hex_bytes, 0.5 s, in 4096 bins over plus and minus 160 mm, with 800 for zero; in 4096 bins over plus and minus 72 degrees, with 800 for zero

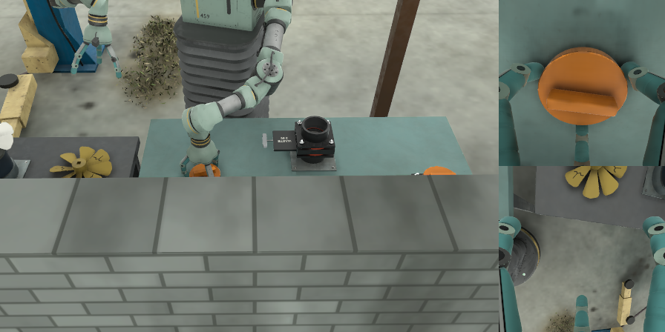R -523 907 1316, -17 94 -29, -93 -6 35, 142, tips 0 -82 147, 71 41 147, -71 41 147. L -151 1103 999, 0 100 0, 55 0 83, 97, tips 0 58 147, 48 -28 147, -48 -28 146. Base. Camera 1979, 0 73 69, 100 1 0

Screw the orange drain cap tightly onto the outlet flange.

80080080080080080000080080080080080080080080080073F8DC6B17F88068B97298006FC7CE6CE8AC7999308AD799800800800
